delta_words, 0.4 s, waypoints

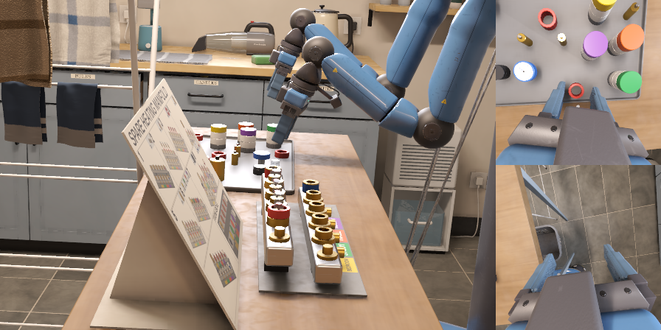R 92 385 2245, -34 94 1, 2 0 100, 94. L 102 420 1813, -33 94 8, 26 1 97, 50. Base. Camera 1338, 1 27 96, 100 -5 0

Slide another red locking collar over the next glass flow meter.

R right 0 L right 3 down 36 near 1 B500500500
